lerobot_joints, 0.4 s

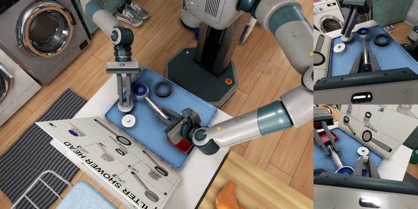R joints 80 29 -84 113 -138 54 51, 686 57 49, 59 56 -58, 69 -72 0, 18. L joints -66 133 40 93 -4 49 -104, 609 191 26, -6 -82 -58, -100 7 0, 26. Torso joints 532. Base. Camera 836 433 806, -28 -33 -90, -70 71 -4
{"right_j1.pos": 79.8, "right_j2.pos": 28.9, "right_j3.pos": -84.0, "right_j4.pos": 112.6, "right_j5.pos": -137.7, "right_j6.pos": 54.1, "right_j7.pos": 51.2, "right_grip.pos": 14, "left_j1.pos": -66.3, "left_j2.pos": 133.1, "left_j3.pos": 40.0, "left_j4.pos": 93.0, "left_j5.pos": -4.3, "left_j6.pos": 49.4, "left_j7.pos": -104.4, "left_grip.pos": 20, "t1.pos": 531.6, "forward.pos": 0.0, "left.pos": 0.0, "turn_left.pos": 0.0}

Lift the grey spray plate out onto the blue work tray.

{"right_j1.pos": 77.8, "right_j2.pos": 28.8, "right_j3.pos": -84.3, "right_j4.pos": 112.1, "right_j5.pos": -139.7, "right_j6.pos": 53.4, "right_j7.pos": 51.1, "right_grip.pos": 0, "left_j1.pos": -66.4, "left_j2.pos": 133.1, "left_j3.pos": 40.0, "left_j4.pos": 93.0, "left_j5.pos": -4.3, "left_j6.pos": 49.4, "left_j7.pos": -104.4, "left_grip.pos": 0, "t1.pos": 531.6, "forward.pos": 0.0, "left.pos": 0.0, "turn_left.pos": 0.0}
